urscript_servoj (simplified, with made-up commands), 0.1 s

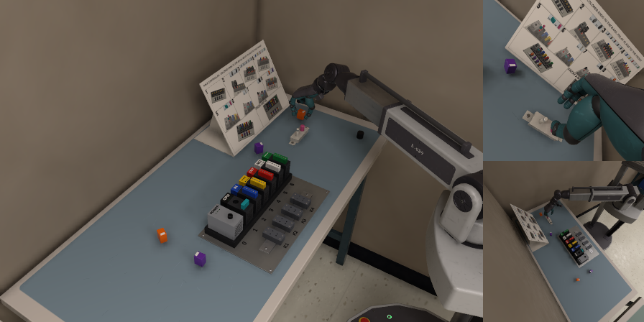R joints 49 89 163 20 -57 -36, 577 -512 124, -1 0 -100, 94 -33 0, 32, tips 15 24 122, 24 72 123, 6 72 123, -9 32 78, -18 32 70. Torso joints 698. Base. Camera 448 968 1142, 18 -74 -65, -97 -24 1
servoj([0.8602, 1.5499, 0.163, 0.3538, -1.0014, -0.6291])
rq_move(166)
set_thumb([0.015, 0.024, 0.122])
set_index([0.024, 0.072, 0.123])
set_middle([0.006, 0.072, 0.123])
set_ring([-0.009, 0.032, 0.078])
set_little([-0.018, 0.032, 0.070])
set_torso([0.698])
set_base([0.000, 0.000, 0.0000])

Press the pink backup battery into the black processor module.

servoj([0.9017, 1.5255, 0.186, 0.3773, -0.9871, -0.6747])
set_thumb([0.015, 0.025, 0.122])
set_index([0.024, 0.071, 0.123])
set_middle([0.007, 0.072, 0.123])
set_ring([-0.009, 0.031, 0.078])
set_little([-0.018, 0.032, 0.071])
set_base([0.000, 0.000, -0.0001])
